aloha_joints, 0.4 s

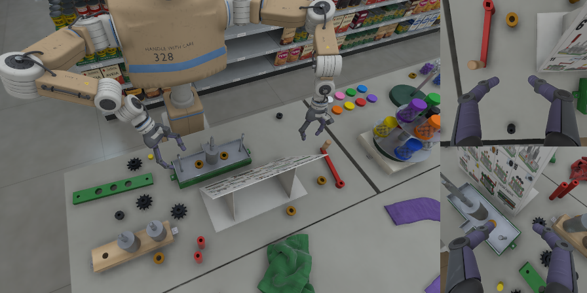R joints 107 38 -117 122 -37 -20 -149, 437 -122 210, 45 43 -78, 70 -71 1, 68, tips 0 -43 146, 0 42 147. L joints 106 52 -124 83 -57 4 -145, 484 443 147, 26 1 -97, 4 -100 1, 51, tips 0 34 146, 0 -34 147. Torso joints 593. Base. Camera 882 -147 944, -50 22 -84, 35 94 3
[1.850, 0.909, -2.164, 1.456, -0.990, 0.062, -2.536, 0.41, 0.000, 0.034, 0.146, 0.000, -0.034, 0.147, 1.863, 0.665, -2.036, 2.126, -0.653, -0.351, -2.594, 0.54, 0.000, -0.043, 0.146, 0.000, 0.042, 0.147, 0.593, 0.000, 0.000, 0.000]

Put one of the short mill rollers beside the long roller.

[1.851, 0.909, -2.163, 1.457, -0.991, 0.062, -2.535, 0.41, 0.000, 0.034, 0.146, 0.000, -0.034, 0.146, 1.960, 0.762, -2.076, 1.867, -0.678, -0.051, -2.744, 0.54, 0.000, -0.043, 0.146, 0.000, 0.043, 0.147, 0.593, 0.000, 0.000, 0.000]
